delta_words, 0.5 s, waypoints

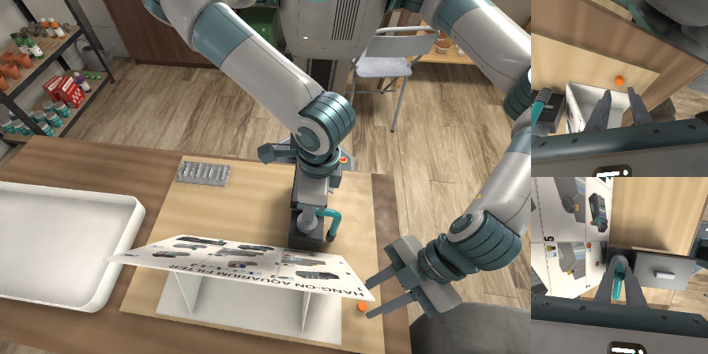R 69 537 277, 0 100 -1, 19 1 98, 21. L 185 633 108, -49 85 -19, 36 0 -93, 36. Base. Camera 696, -4 82 57, 100 5 0

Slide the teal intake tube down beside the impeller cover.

R down 1 away 1 close 21 L right 0 B500500500
